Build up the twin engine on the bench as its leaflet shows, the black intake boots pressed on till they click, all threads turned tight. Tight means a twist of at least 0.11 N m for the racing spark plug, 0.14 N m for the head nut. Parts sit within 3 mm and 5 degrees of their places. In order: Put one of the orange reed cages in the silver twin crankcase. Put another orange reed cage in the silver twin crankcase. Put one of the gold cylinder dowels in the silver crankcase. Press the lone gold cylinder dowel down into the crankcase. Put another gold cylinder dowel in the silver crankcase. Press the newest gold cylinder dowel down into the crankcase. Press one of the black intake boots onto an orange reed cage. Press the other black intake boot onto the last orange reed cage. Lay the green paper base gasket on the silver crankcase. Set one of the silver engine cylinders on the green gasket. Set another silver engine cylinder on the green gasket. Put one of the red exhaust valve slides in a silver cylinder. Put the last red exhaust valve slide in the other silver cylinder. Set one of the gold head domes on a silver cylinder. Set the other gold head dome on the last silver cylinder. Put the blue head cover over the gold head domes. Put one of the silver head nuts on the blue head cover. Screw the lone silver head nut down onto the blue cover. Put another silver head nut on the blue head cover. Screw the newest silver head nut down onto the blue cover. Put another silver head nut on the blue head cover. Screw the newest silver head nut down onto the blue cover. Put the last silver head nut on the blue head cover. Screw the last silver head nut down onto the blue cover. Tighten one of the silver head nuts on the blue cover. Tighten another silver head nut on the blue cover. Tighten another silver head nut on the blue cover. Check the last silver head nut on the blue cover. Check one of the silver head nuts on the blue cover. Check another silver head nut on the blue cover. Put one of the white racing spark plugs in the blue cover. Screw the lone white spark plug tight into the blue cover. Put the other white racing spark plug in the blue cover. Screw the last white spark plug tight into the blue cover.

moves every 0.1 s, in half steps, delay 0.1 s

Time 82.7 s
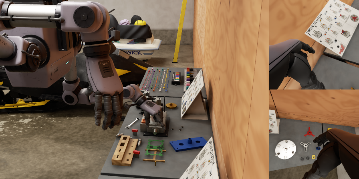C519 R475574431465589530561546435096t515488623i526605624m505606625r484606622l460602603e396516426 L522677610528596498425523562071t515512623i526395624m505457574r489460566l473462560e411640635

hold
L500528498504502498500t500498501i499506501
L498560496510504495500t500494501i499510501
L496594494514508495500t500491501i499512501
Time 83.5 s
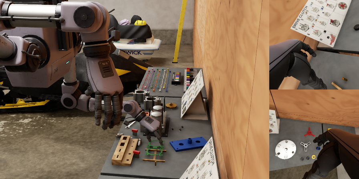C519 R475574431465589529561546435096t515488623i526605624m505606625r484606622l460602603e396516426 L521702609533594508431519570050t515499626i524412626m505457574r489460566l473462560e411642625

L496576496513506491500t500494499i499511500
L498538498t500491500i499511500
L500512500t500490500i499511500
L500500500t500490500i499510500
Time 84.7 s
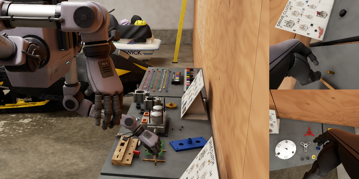C519 R475574431465589529561546435096t515488623i526605624m505606625r484606622l460602603e396516426 L520718609539591515435516574006t515471623i521443624m505457574r489460565l473462559e415643620

Lt502481494i499518494m500500497r500500497l500500497
Lt500501500i500497501m500501500r500500501l500500501
Lt499507502i501490503
L500508502m500500502
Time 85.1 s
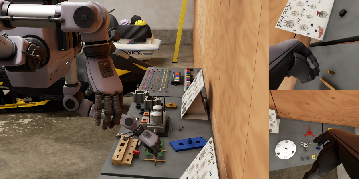C519 R475574431465589529561546435096t515488623i526605624m505606625r484606622l460602603e396516426 L520719609539591515435516574000t516464622i521444623m505457573r489460565l473462558e415643620

L500524502502500500500
L500534502
L500536502
L500534502t500495500i500503500
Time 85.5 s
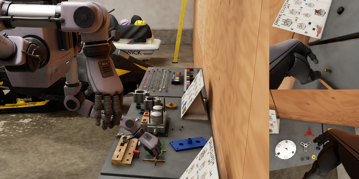C519 R475574431465589529561546435096t515488623i526605624m505606625r484606622l460602603e396516426 L520723609539591515435516574009t515471624i522436626m505456574r489460566l473462560e417643620

L500532502t500494500i499505500
L498526500
Lt500495500i499505500
L500502500t500495500i499505500
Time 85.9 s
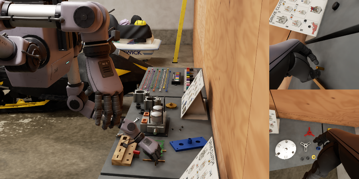C519 R475574431465589529561546435096t515488623i526605624m505606625r484606622l460602603e396516426 L520730610539591515435516574003t515466624i522440626m505456574r489460566l473462560e421643620

Li499505500
Lt500495500i499506500
Lt501496498i500505498r500500499
Lt501492497i499508496m500500497r500500498l500500498
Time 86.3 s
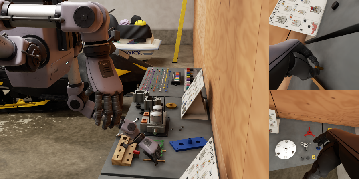C519 R475574431465589529561546435096t515488623i526605624m505606625r484606622l460602603e396516426 L520730610539591515435516574000t515463625i521444627m505456574r489460566l473462560e421643620

Lt502488495i499512494r500500497
Li499511495m500500497r500500497l500500497
Lm500500497r500500497
Lm500500497r500500497l500500498
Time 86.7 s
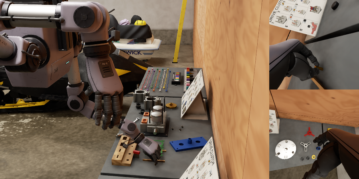C519 R475574431465589529561546435096t515488623i526605624m505606625r484606622l460602603e396516426 L520730610539591515435516574000t513461624i521445625m505456571r489460563l473462558e421643620

L500492500t504489497m500500497r500500497l500500498
L500476500
L500464500m500500497r500499497l500500498
L500454500500502500500
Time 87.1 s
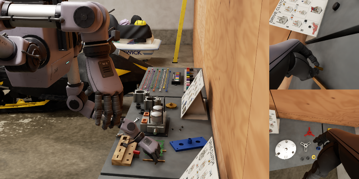C519 R475574431465589529561546435096t515488623i526605624m505606625r484606622l460602603e396516426 L520727610539591515435516574000t514461624i521445625m505456568r489460560l473462555e419643620

L500452500500504500500m500500497r500499498l500499498
L500456500500508502500
L500468500500508502500m500499498r500499498l500499498
hold
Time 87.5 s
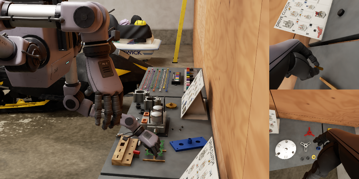C519 R475574431465589529561546435096t515488623i526605624m505606625r484606622l460602603e396516426 L520718610539591514437515576000t514461624i521445625m505456565r488459557l473462553e415642622

hold
Lm500500499r500499500l500499499
hold
B499503500
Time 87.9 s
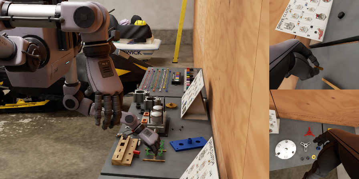C519 R475574431465589529561546435096t515488623i526605624m505606625r484606622l460602603e396516426 L520716610539591514438515577000t514461624i521445625m505455563r488458556l472461551e414642622

B497512500
B493524501
B489536501
B486546501
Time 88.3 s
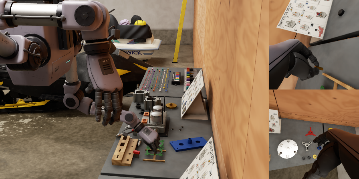C519 R474574438465589529561546435096t515488623i526605624m505606625r484606622l460602603e395516431 L520716616539591514438515577000t514461624i521445625m505455563r488457556l472460551e414642627

B484554501
B483558502
B481562502
B481562502
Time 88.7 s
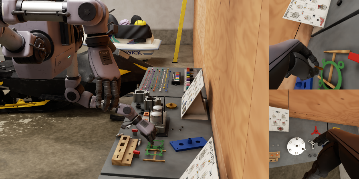C519 R472574462465589529561546435096t515488623i526605624m505606625r484606622l460602603e393516454 L516716641539591514438515577000t514461624i521445625m505455563r488457556l472460551e411642650

B482560501
B485552501
Lt505489496 B487544501
B490534501
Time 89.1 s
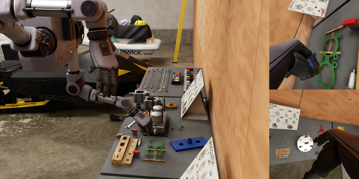C519 R469574488464589529561546436096t515488623i526605624m505606625r484606622l460602603e390516480 L513716667539591514438515577000t514461624i521445625m505455563r488457556l472460551e407642676

B493524501
B496511500
hold
hold
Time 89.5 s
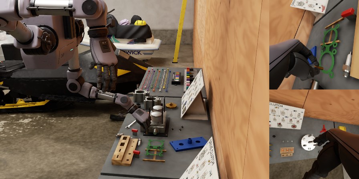C519 R468574497464589529562546436096t515488623i526605624m505606625r484606622l460602603e389516492 L511716676539591514437515577000t515461624i521445625m505455563r488457556l472460551e405642688

hold
hold
hold
L503470512
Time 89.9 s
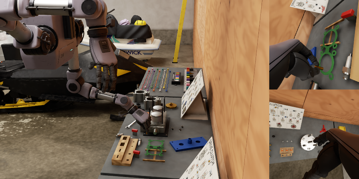C519 R468574496464589529562546436096t515488623i526605624m505606625r484606622l460602603e389516491 L511716675539591514437515577000t515461624i521445625m505455563r488457556l472460551e405642687

L504438526
L505410540500502500500
L507398544
L510390551500502500500
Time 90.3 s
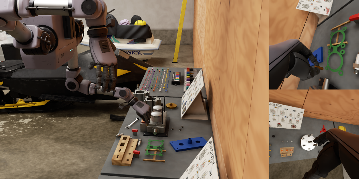C519 R468574496464589529562546436096t515488623i526605624m505606625r484606622l460602603e389516491 L512702681539591514438515577000t515461624i521445625m505455563r488457556l472460551e402641694

L510394557500504500500
L512406575
L517424597500502500500
L519456611500502500500
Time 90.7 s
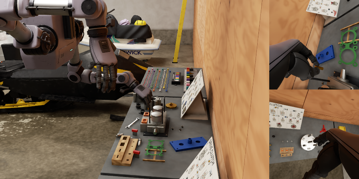C519 R468574496464589529562546436096t515488623i526605624m505606625r484606622l460602603e389516491 L515680695540591513439515578000t515461624i521445625m505455563r488457556l472460551e402634715

L521480621
L521504621500502500500
L521522619
L518556599500502498500
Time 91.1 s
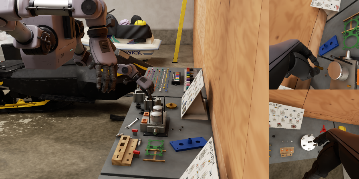C519 R468574496464589529562546436096t515488623i526605624m505606625r484606622l460602603e389516491 L519678721540591512441515579000t515461624i521445625m505455563r488457556l472460551e409615741

L511588567
L505612534
L503618512500502500500
L500602500
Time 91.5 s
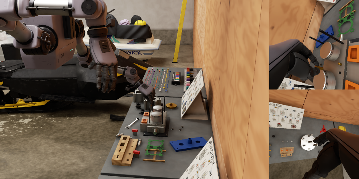C519 R468574496464589529562546436096t515488623i526605624m505606625r484606622l460602603e389516491 L521697734541591511441516579000t515461624i521445625m505455563r488457556l472460551e417618738

L498580498
L498542500
hold
hold
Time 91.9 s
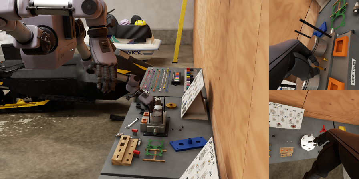C519 R468574496464589529562546436096t515488623i526605624m505606625r484606622l460602603e389516491 L521711733541591511442516580000t515461624i521445625m505455563r488457556l472460551e426625728

hold
hold
L500500500
L500500498
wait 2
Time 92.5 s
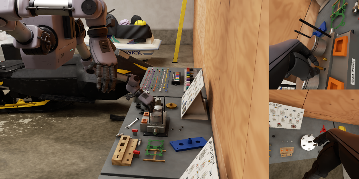C519 R468574496464589529562546436096t515488623i526605624m505606625r484606622l460602603e389516491 L521711733541591511442516580000t515461624i521445625m505455563r488457556l472460551e425625728

hold
L496504500504500500500t502489497
L494506500506500500500
L496506498
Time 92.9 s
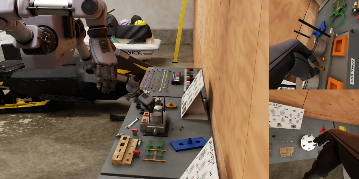C519 R468574496464589529562546436096t515488623i526605624m505606625r484606622l460602603e389516491 L521711733541590513442515580000t515462624i521445625m505455563r488457556l472460551e425625728

L502506500502500500500
L506506500
L506504500
L504504500
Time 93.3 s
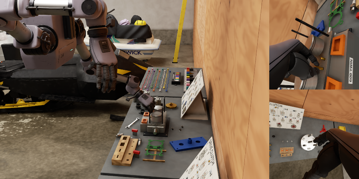C519 R468574496464589529562546436096t515488623i526605624m505606625r484606622l460602603e389516491 L521712733541590514442513580000t514461624i521445625m505455563r488457556l472460551e426626727

hold
L500504500t504489496
L498504500
hold
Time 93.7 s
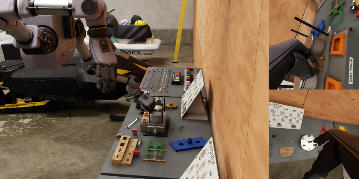C519 R468574496464589529562546436096t515488623i526605624m505606625r484606622l460602603e389516491 L522713733541590514442514580000t514461624i521445625m505455563r488457556l472460551e426626726

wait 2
L498504500t505484494i499516493
L496506500t505482493i499518492
hold
L496508500
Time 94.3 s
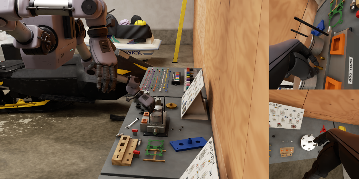C519 R468574496464589529562546436096t515488623i526605624m505606625r484606622l460602603e389516491 L521713733541590514442514580000t514460624i521445625m505455563r488457556l472460551e426626726

hold
hold
L496508500
L496510500
L494512500
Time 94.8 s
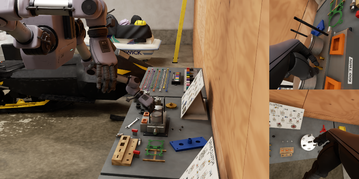C519 R468574496464589529562546436096t515488623i526605624m505606625r484606622l460602603e389516491 L521713733541590514442514580000t514460624i521445625m505455563r488457556l472460551e426626726

L494512500
hold
L496510500
hold
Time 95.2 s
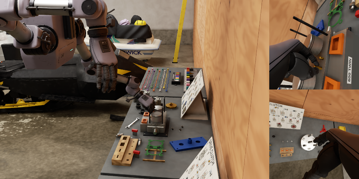C519 R468574496464589529562546436096t515488623i526605624m505606625r484606622l460602603e389516491 L521714733541590514442514580000t513460623i521445625m505455563r488457556l472460551e427626726

hold
L494510500
L494512500
L494514500t507484494
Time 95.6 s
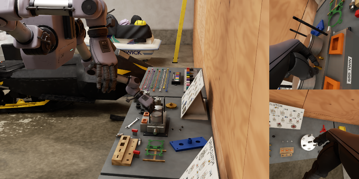C519 R468574497464589529562546436096t515488623i526605624m505606625r484606622l460602603e389516491 L521714733541590514442514580000t513460623i521445625m505455563r488457556l472460551e427626726

hold
L494512500
hold
hold
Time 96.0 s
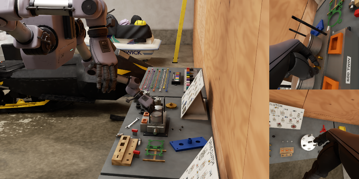C519 R468574497464589529562546436096t515488623i526605624m505606625r484606622l460602603e389516491 L521715733541590514442514580000t513460623i521445625m505455563r488457556l472460551e427627725

hold
L496504500
L496502500t507488496i499514494
L496502500t502496499i499505498
Lt499500500i500499500
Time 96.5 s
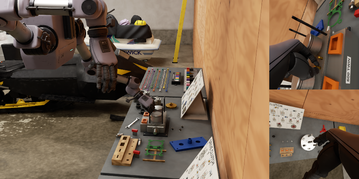C519 R468574496464589529562546436096t515488623i526605624m505606625r484606622l460602603e389516491 L521715733541590514442514580000t514460624i521444625m505455563r488457556l472460551e427627726

Lt499500500
Lt500501500
Lt501501500i500500499
Lt501503500i500498500
Lt501507500i500496500m500501503r500501503l500501502
